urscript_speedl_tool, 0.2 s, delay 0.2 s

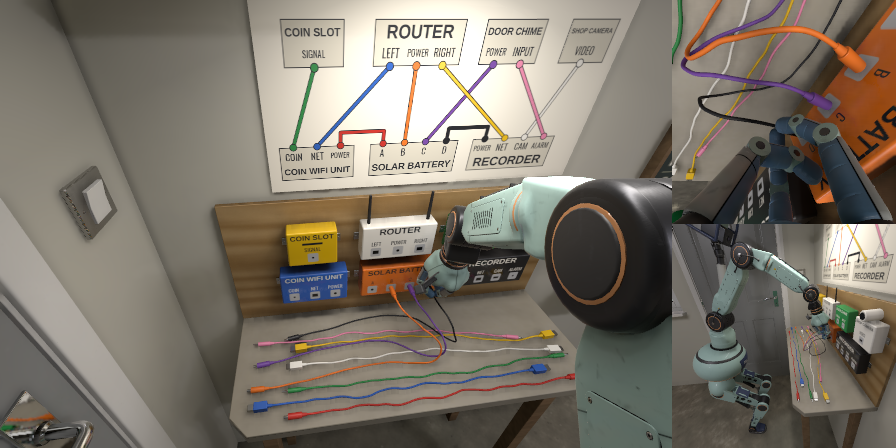R 238 553 524, -3 96 29, -13 -29 95, 15, tips 0 29 101, 7 -6 142, -7 -5 142. Base. Head -8 34. Camera 1428, 0 56 83, 100 0 0

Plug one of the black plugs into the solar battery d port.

speedl(in_tool([0.002, 0.007, 0.002, 0.00, 0.00, 0.00]), a=5)
rq_move(218)
set_thumb([0.000, 0.000, 0.000])
set_index([0.000, 0.000, 0.000])
set_middle([0.000, 0.000, 0.000])
set_base([0.000, 0.000, 0.00])
set_head([0.00, 0.00])
